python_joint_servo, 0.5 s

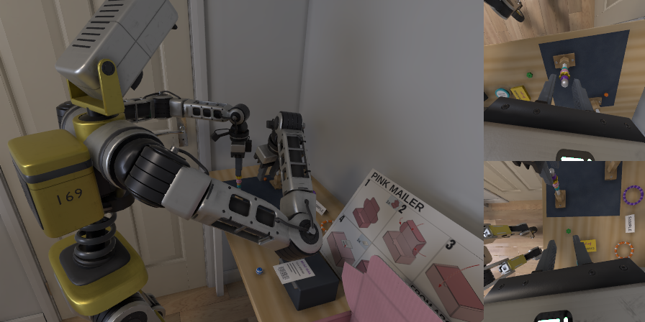R joints 49 36 -32 110 75 -103 158, 442 -136 224, 11 41 -91, 97 -26 0, 33. L joints 85 16 -88 79 -95 89 -165, 488 37 160, 0 0 -100, 75 67 0, 32. Torso joints 449. Base. Camera -157 -646 648, 63 65 -44, 72 -69 0
right.servo_j([0.854, 0.626, -0.567, 1.920, 1.309, -1.794, 2.763])
right.gripper.move(0.033)
left.servo_j([1.475, 0.277, -1.540, 1.383, -1.664, 1.561, -2.877])
left.gripper.move(0.032)
torso.move(0.449)
base.move(0.000, 0.000, 0.000)

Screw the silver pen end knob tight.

left.servo_j([1.506, 0.282, -1.522, 1.395, -1.639, 1.593, -2.872])
left.gripper.move(0.050)
